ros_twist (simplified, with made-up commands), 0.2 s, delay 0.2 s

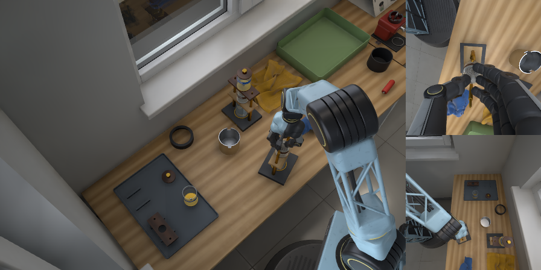R 414 -346 216, 0 0 -100, 100 -10 0, 9, tips 0 -18 176, 30 7 177, 0 15 179, -30 6 176. Camera 340 422 1564, 24 -43 -87, -91 -41 -5

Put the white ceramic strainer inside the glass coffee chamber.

twist: {linear: {x: -0.001, y: 0.002, z: -0.002}, angular: {x: 0.00, y: 0.00, z: 0.00}}
gripper: {position: 0.000}
thumb: {thumb_x: 0.000, thumb_y: 0.000, thumb_z: 0.000}
index: {index_x: 0.000, index_y: 0.000, index_z: 0.000}
middle: {middle_x: 0.000, middle_y: 0.000, middle_z: 0.000}
ring: {ring_x: 0.000, ring_y: 0.000, ring_z: 0.000}
